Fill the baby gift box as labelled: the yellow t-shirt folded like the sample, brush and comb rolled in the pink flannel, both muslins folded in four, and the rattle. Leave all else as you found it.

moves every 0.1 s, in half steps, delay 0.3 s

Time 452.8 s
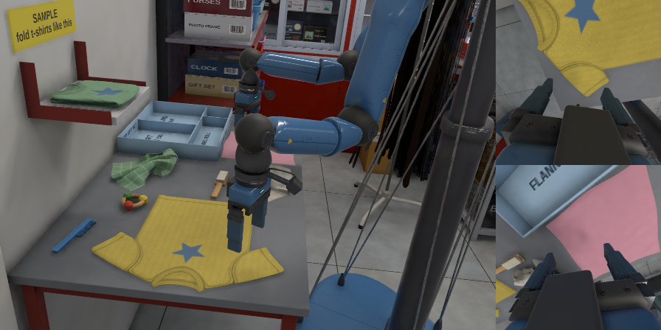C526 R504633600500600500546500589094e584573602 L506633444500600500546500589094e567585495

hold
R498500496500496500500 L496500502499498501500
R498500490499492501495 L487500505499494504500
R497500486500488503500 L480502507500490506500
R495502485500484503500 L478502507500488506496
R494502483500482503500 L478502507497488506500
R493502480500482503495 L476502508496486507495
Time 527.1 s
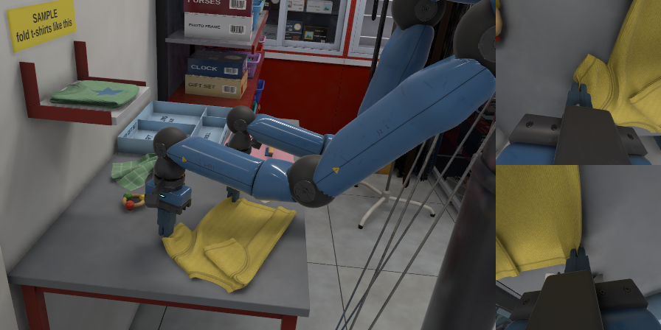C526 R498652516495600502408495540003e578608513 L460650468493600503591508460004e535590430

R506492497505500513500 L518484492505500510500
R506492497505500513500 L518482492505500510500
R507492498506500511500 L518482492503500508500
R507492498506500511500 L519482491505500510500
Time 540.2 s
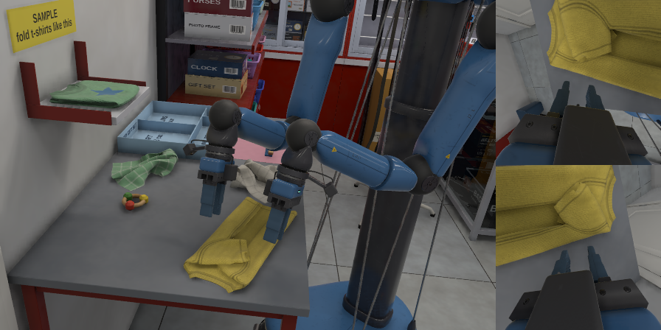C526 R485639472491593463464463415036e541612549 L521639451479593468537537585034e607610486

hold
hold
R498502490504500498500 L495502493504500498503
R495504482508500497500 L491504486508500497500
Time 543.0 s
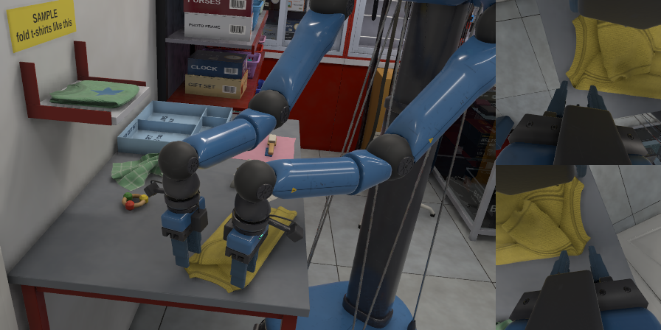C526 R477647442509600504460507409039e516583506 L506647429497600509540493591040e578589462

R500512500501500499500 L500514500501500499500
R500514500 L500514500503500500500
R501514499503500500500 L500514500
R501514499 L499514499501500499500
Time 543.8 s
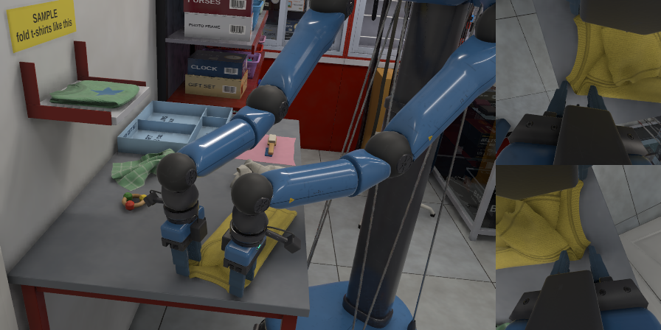C526 R477653442510599506460510409039e514579503 L505653429498599512540490591040e576587460

R500504500500500500503 L500504500503500500500
hold
R500504500500500500503
R500504500500500500503 L500504500500500500500
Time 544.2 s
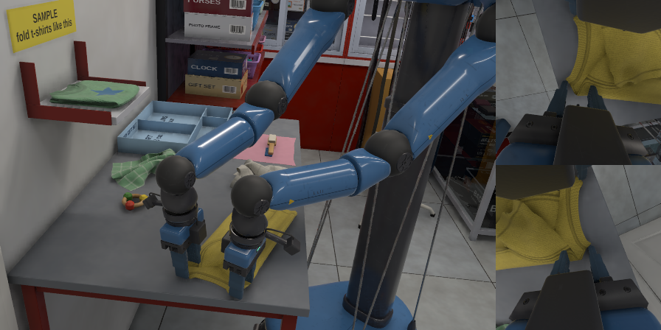C526 R477654441511599507460510409039e513576502 L505654429498599512540490591040e576586460

hold
hold
hold
hold
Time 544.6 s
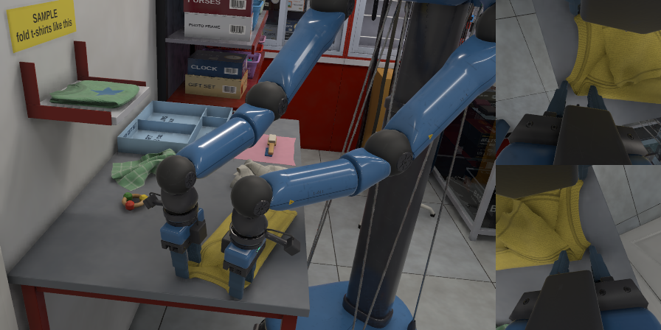C526 R477654441510599507460510409041e513577502 L505654429498599512540490591040e576586460

hold
R501504501500500500495 L500504503500500500496
R502504504500500500490 L502504504500500500490
R503504506 L503504506501500499490
R503504506501500499496 L503504508501500499490
R503504508 L505504510
R503504508500500500495 L503504508503500500492
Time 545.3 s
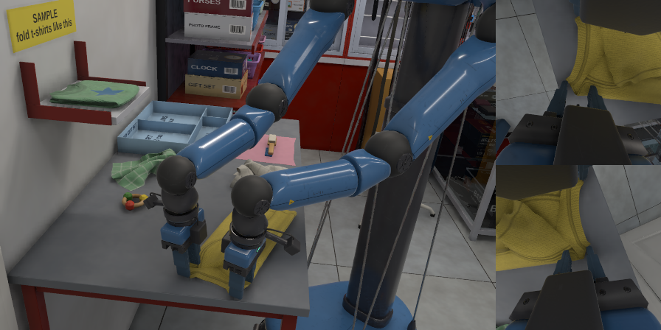C526 R477654442510599507460510409031e514578503 L505654429497599512540490591041e577587460

R503504508 L503504508
R503504506500500500496 L505504510501500499490
R503504506 L505504510
R502504507500500500494 L502502507500500500492
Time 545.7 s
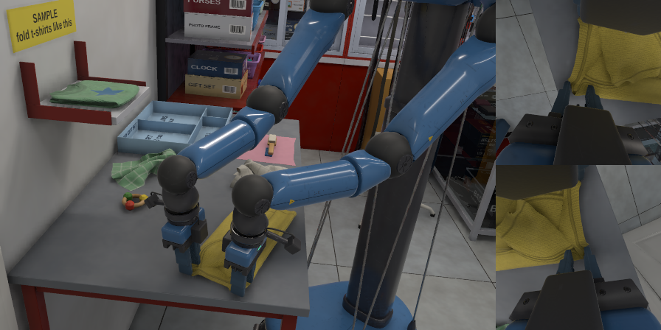C526 R477654443510599507460510409023e515581504 L506654430497599512540490591031e577588461

R503504508 L503502506
R503504508500500500493 L503502506500500500493
R503504506501500499493 L502502504500500500493
R502506504 L503504503
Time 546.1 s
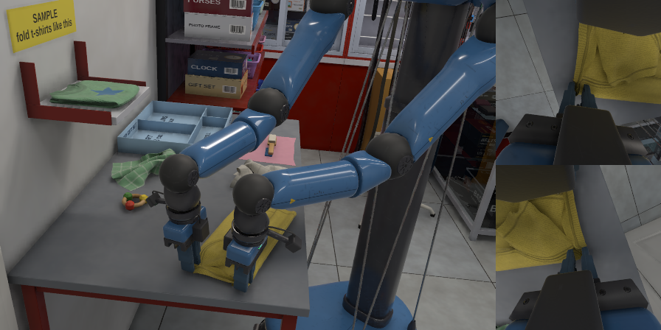C526 R478654444510599507460510409015e515582505 L506654432498599512540490591015e578589462

L501504501
R502504504
hold
hold
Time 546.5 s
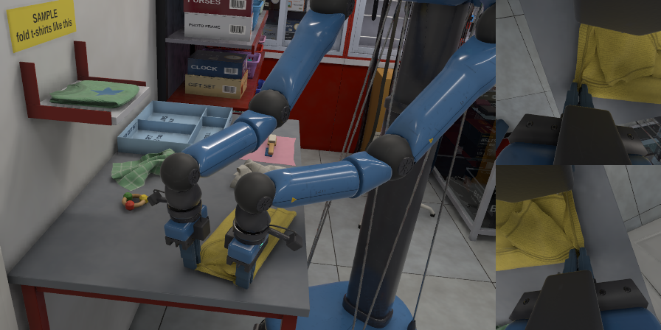C526 R478653445511599507460511409007e516583506 L507654433498599512540490591007e579590462

hold
R502500507496500502500 L503498506497500500500
R505494513493500505500 L506492511493500502500
R507490520490500505500 L509488517490500505500
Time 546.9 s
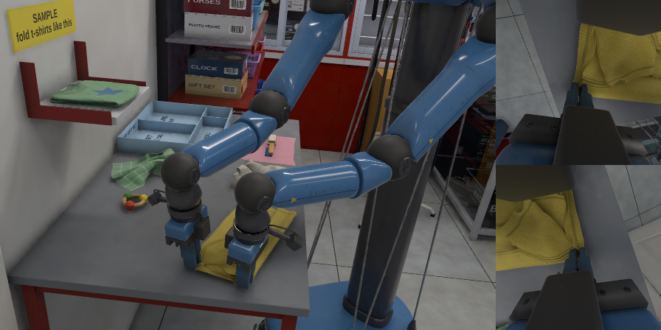C526 R478653445511599507460511409007e516583506 L507654433498599512540490591007e579590462

R510484522489500503500 L509482519489500506500
R511482524487500505495 L510482522487500505495
R510482522487500505500 L508482521487500505500
R509484519487500505500 L508482518487500505500
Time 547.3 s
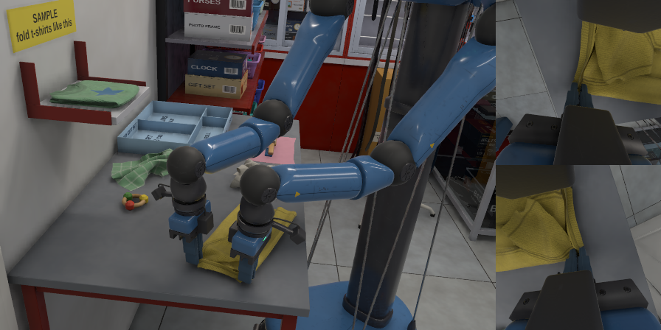C526 R479652448508600501460504408006e519590512 L508652435495600507541496591006e582594466

R508484518487500505500 L506484517487500505500
R506486517489500506500 L506486517486500506500
R508486515486500506500 L508486515486500506500
R508486515486500506500 L508488515486500506500
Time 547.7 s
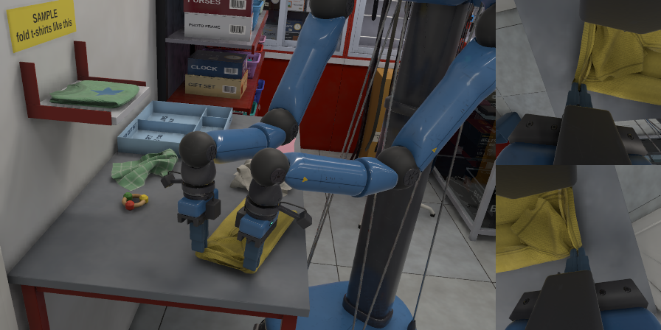C526 R482647453503599490460492409003e526600523 L510647440491599496540508591004e589601473

R506486517486500506500 L506488517485500505500
R505488515483500506500 L506486514483500506500
R506488514483500506500 L506486514485500508500
R508488512486500506500 L506488514486500506500
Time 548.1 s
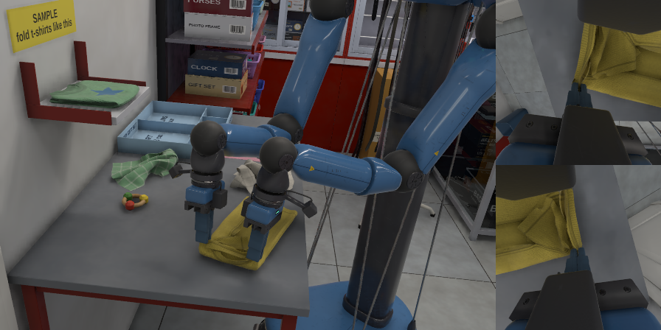C526 R483644456498598479461480410003e530606531 L512644444486598485540520590004e594605478

R506488511486500506500 L505488513485500505500
R503488511486500506500 L506490511486500506500
R503490511487500505500 L505490510487500505500
R503492508489500503500 L503492508490500505500
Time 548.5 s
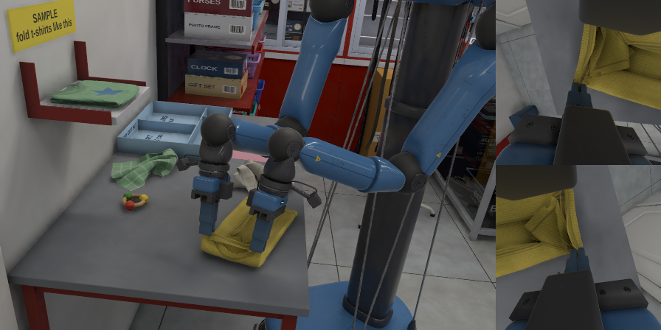C526 R484642459494595469462469413003e534609536 L513642446481595475539531587004e597607481

R503494506492500503500 L502494507492500503500
L503498503
hold
R500500500
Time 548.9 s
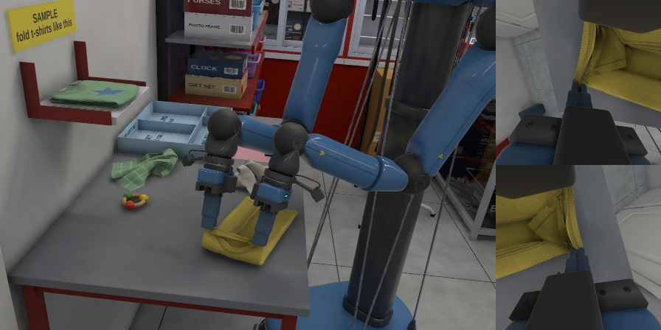C526 R485640461491592461463460416003e537611542 L514640448477592467537540584004e601609484

hold
B499500500
B492497500
B479492500
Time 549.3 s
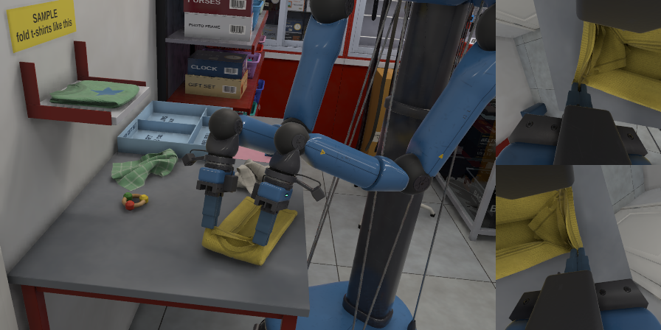C526 R485640461490591460463459416003e538612543 L514640448477591466537541583004e602609485

B465488500
B454485500
B449483499
L503494506 B450483499
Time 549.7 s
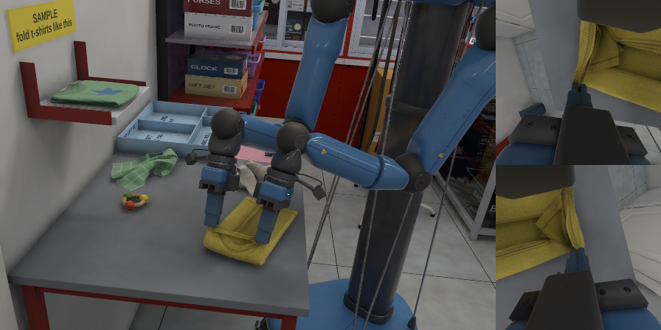C526 R487641465491592461463460416003e540612547 L516641453478592467537540584004e603609489

B456485500
B467488500
B481493500
hold
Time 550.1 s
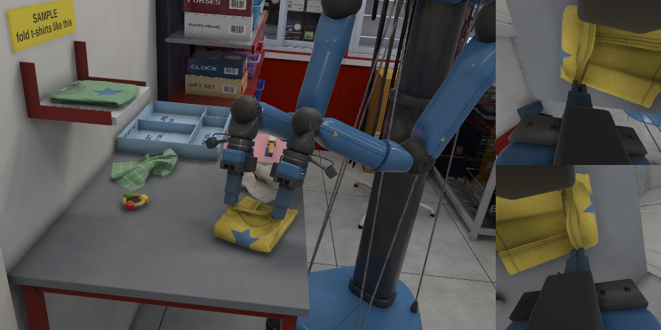C526 R497639489490591460463459417003e549612568 L526639477477591465537541583004e612609510

hold
hold
hold
hold
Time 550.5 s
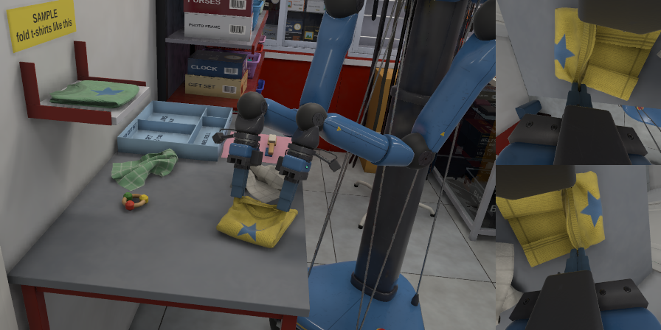C526 R500639496490591460463459417003e553612578 L528639483477591465537541583004e616609519

hold
hold
hold
hold
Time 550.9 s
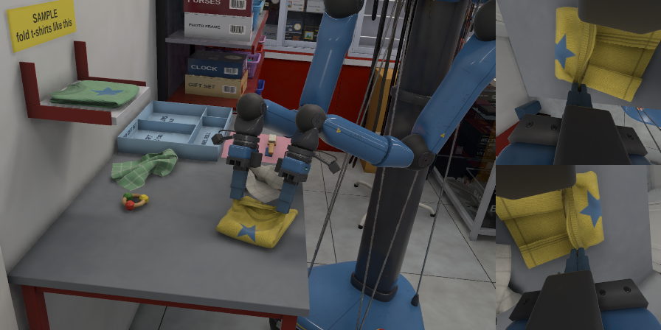C526 R500639495490591460463459416003e553612577 L528639483477591466537541583004e616609519

hold
hold
R503500506497500500500 L503500506497500500500
R505504510496500502500 L505504510496500502500
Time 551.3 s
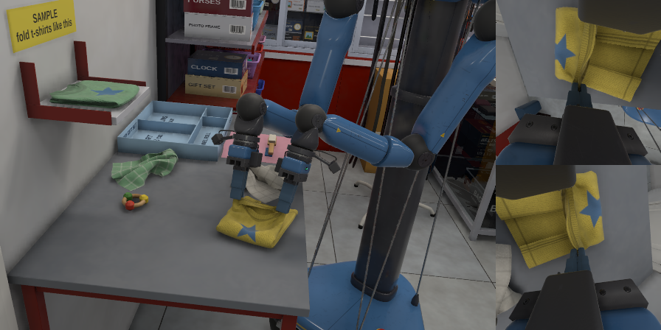C526 R500640495490591460463460416003e553612578 L528640483477591466537540583004e616609519

R506508514494500503500 L505508513494500503500
R506508514493500505500 L506508514493500505500
R508510515492500503500 L509510517492500503500
R508510518492500503500 L508510518492500503500
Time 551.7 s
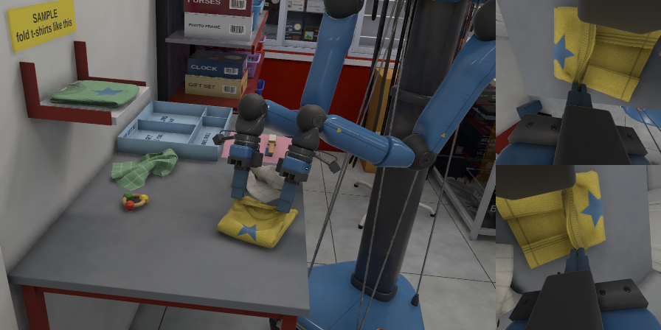C526 R500640497490590458463458417003e554612579 L529640484477590464537543583004e617610520

R507512520490500505500 L508510518490500505500
R507512520490500505500 L508510521490500505500
R509512519490500505500 L509512519490500505500
R509510519490500505500 L509512519490500505500
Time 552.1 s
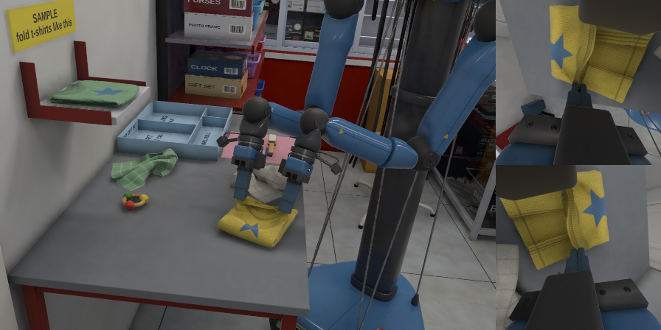C526 R502643500487587453465452420003e558614585 L530643488474587459536548580004e622611522

R509510519490500505500 L509512519490500505500
R509510519490500505500 L508512518492500503500
R508510518492500503500 L508510518492500503500
R506510517492500503500 L506510517492500503500
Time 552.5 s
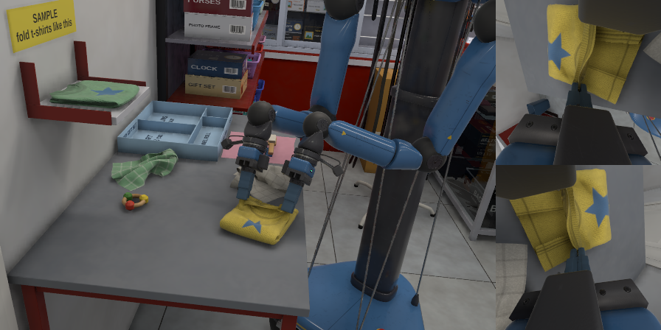C526 R504645504484583447467445424003e564615593 L532645492471583452534556576004e627613524

R505508515492500503500 L505508515492500503500
R506508514493500502500 L508508512494500503500
R506506511496500502500 L506506511496500502500
R505504507496500502500 L503504508496500502500
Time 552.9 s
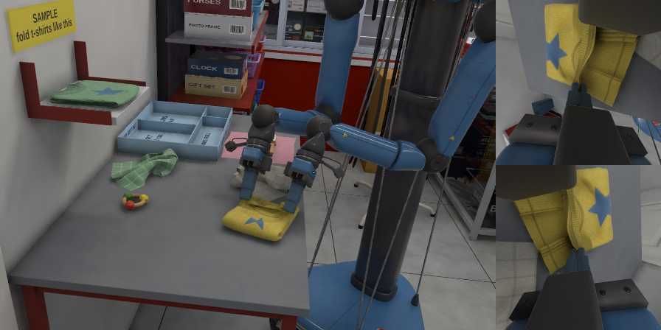C526 R506648509482578441468438428003e571616600 L534648496469578446532562572004e631614526

R502502504
hold
hold
hold
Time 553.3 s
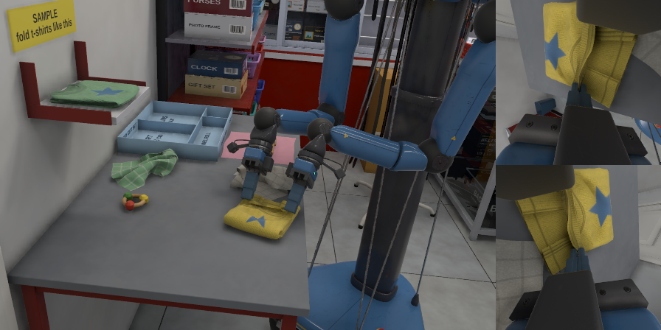C526 R507649510481576438469436430003e574616602 L535649498468576444531564570004e633614527

R498494496 L498492496
R497486492 L497486492
R495480487 L495480487
R494478486 L494478486
R494474483 L492476485
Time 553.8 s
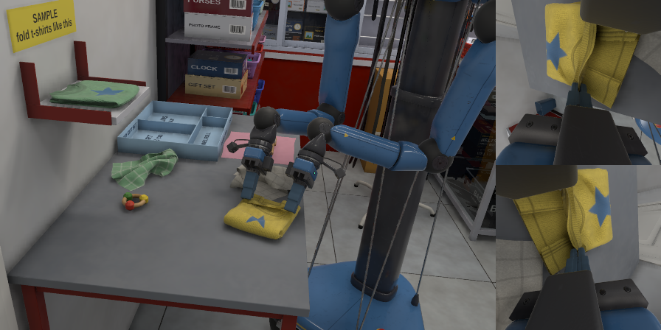C526 R506648510481576438469436430003e573616602 L535648497468576444531564570004e633614527

R494474483 L494474483
R492474482 L494472483
R492472482 L492472482
R492474482 L492474482
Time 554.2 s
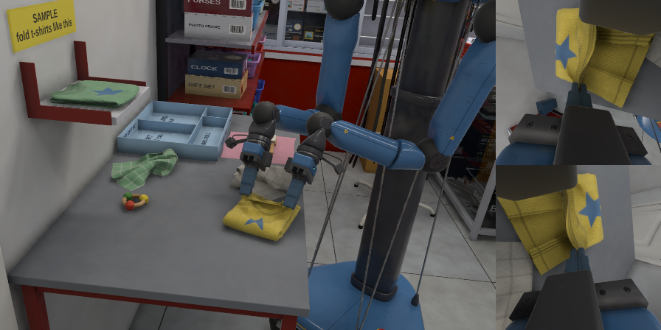C526 R505643507481576438469436430003e571616600 L533643494468577444531564570004e631614526

R492474482 L493476480
R492476482 L493476480
R492476479 L491476481
R490476478 L489476479
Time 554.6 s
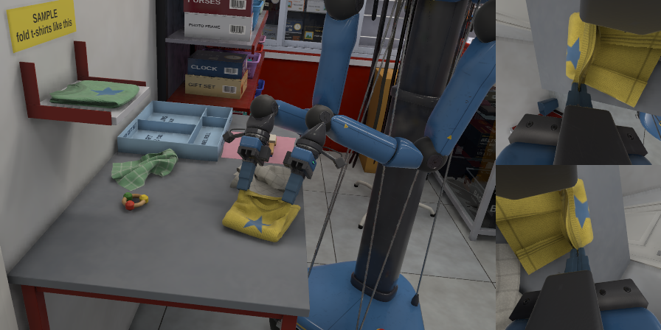C526 R503636502481576438469436430003e566616594 L531636490468577444531564570004e627613525

R490476478503500500500 L490476478501500499500
R490476478 L490476478
R489478476 L490476478
R489478476501500499500 L492478476503500500500
